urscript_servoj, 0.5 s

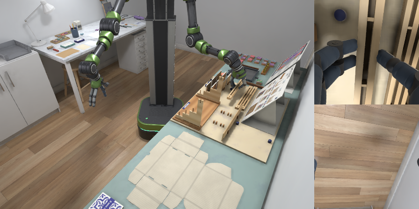R joints 10 53 22 2 -104 3, 691 -325 137, 19 -3 -98, 96 -22 19, 126, tips 0 -75 146, 12 74 147, -12 74 147. L joints 42 7 87 -23 -58 -159, 403 585 81, -14 9 -99, 50 87 1, 20, tips 0 19 144, 12 -18 146, -12 -18 147. Torso joints 698. Base. Camera 1711 167 914, -78 -10 -61, -10 99 -3
servoj([0.1764, 0.9277, 0.3859, 0.0331, -1.8181, 0.0468]) # right
rq_move(0) # right
set_thumb([0.000, -0.075, 0.146]) # right
set_index([0.012, 0.074, 0.147]) # right
set_middle([-0.012, 0.074, 0.147]) # right
servoj([0.7276, 0.1135, 1.5100, -0.3942, -1.0045, -2.7780]) # left
rq_move(214) # left
set_thumb([0.000, 0.019, 0.144]) # left
set_index([0.012, -0.018, 0.146]) # left
set_middle([-0.012, -0.018, 0.147]) # left
set_torso([0.698])
set_base([0.000, 0.000, 0.0000])

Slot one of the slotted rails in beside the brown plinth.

servoj([0.7096, 0.1620, 1.8864, -0.3457, -1.4111, -2.9250]) # left
rq_move(245) # left
set_thumb([0.000, -0.005, 0.133]) # left
set_index([0.012, 0.002, 0.138]) # left
set_middle([-0.012, 0.004, 0.138]) # left
set_base([0.000, 0.000, 0.0002])
